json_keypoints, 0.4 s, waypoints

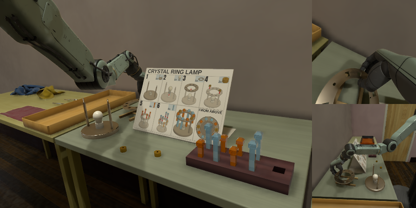R 701 451 65, 1 0 -100, 100 1 1, 25, tips 20 33 148, 30 77 150, 8 78 149, -13 52 68. Base. Camera 37 -530 397, 56 77 -29, 79 -61 -9
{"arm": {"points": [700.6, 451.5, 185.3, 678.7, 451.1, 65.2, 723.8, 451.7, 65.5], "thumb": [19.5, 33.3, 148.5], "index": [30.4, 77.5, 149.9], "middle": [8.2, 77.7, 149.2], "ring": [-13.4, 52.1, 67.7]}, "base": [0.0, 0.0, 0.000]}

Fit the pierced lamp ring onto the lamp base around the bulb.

{"arm": {"points": [701.3, 451.9, 190.1, 686.4, 451.3, 70.2, 716.1, 451.7, 70.1], "thumb": [22.4, 56.3, 141.5], "index": [29.3, 66.4, 146.9], "middle": [8.0, 68.1, 145.4], "ring": [-13.4, 52.2, 67.7]}, "base": [-0.1, 0.0, 0.000]}
